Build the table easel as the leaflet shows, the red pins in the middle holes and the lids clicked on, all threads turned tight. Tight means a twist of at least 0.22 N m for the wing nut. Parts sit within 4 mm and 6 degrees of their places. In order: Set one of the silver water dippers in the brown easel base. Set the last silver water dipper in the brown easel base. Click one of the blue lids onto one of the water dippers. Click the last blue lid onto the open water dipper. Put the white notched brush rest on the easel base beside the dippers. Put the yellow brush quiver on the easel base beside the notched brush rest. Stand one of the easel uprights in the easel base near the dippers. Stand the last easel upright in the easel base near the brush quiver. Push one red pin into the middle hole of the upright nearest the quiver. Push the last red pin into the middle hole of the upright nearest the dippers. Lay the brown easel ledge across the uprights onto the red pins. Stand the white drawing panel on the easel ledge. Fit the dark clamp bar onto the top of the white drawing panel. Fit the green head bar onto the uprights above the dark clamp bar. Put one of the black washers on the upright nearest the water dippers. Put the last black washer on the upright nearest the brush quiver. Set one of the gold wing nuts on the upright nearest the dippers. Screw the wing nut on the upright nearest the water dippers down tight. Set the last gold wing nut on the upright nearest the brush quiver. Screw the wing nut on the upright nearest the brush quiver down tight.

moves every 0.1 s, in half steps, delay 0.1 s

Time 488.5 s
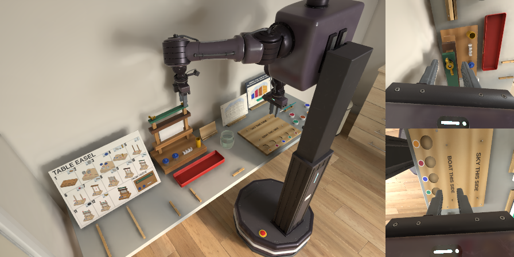C541 R600719521501600501442500582028e619613583 L475686513500600500539500408046e482585446

L502498501500484500500
L503498499500466500500
L503498499500438500500
L503498499500416500500
L503498499502408501500e502504501
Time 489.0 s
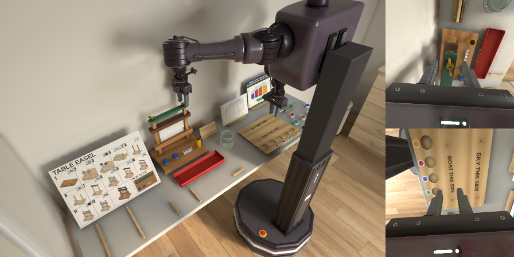C541 R600719521501600501442500582028e619613583 L475686513500600500569500427046e482586446

L503498499501406503500
L504496499500404500500
L504498499500404500500
L503498499500406500500
L503498499500406500500e498502506
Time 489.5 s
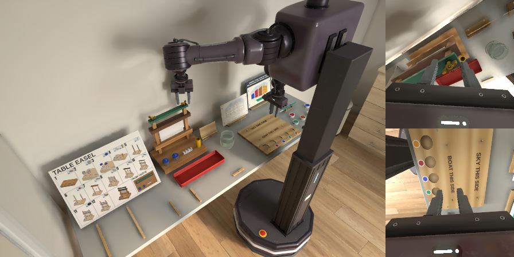C541 R600719521501600501442500582028e619613583 L475686513499600500600501510046e482589445

L503500499502406501500
L504498499502412501500
L505498498500446500500
L502498501500482500500
hold
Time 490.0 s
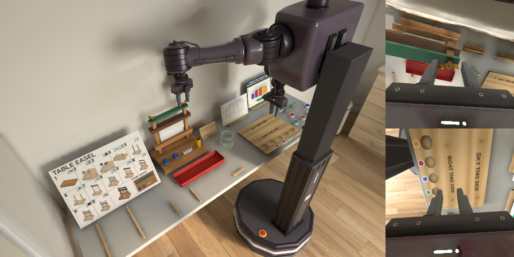C541 R600719521501600501442500582028e619613583 L475686513499600500570500571046e482590445

L504498499500500500460
L504498499500500500460
L503498499500500500460
hold
hold
L504498499500500500462
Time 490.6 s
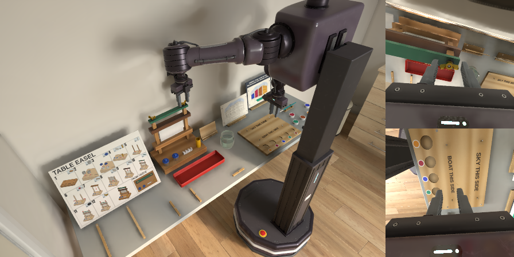C541 R600719521501600501442500582028e619613583 L475686513500600500570500571038e482590445

L504498499500508500500
L504498499500544500500
L504498499500582500500
L504498499500600500500e497488509
L504496499499602502500
